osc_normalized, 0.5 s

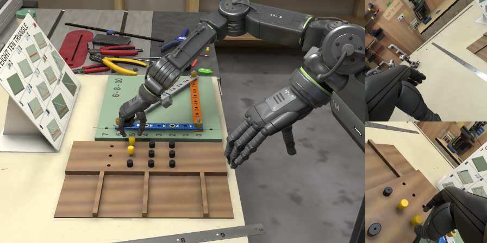R 633 -240 66, 0 0 -100, 100 2 0, 18, tips 13 18 104, 12 61 106, 5 36 62, -8 34 55, -18 32 50. L 471 319 393, 0 0 -100, -100 0 0, 81, tips 13 10 103, 18 -89 104, 3 -90 105, -11 -90 102, -24 -88 86. Base. Camera 710 879 829, -16 -82 -54, -98 17 3

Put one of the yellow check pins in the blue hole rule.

[0.006, 0.002, -0.134, -0.001, 0.001, 0.013, 0.64, 0.000, 0.019, 0.000, 0.002, -0.025, 0.001, 0.000, 0.000, 0.000, 0.000, 0.000, 0.000, 0.000, 0.000, 0.000, 0.000, 0.000, 0.000, 0.000, 0.000, 0.000, -1.00, 0.000, 0.000, 0.000, 0.000, 0.000, 0.000, 0.000, 0.000, 0.000, 0.000, 0.000, 0.000, 0.000, 0.000, 0.000, 0.000, 0.000, 0.000]
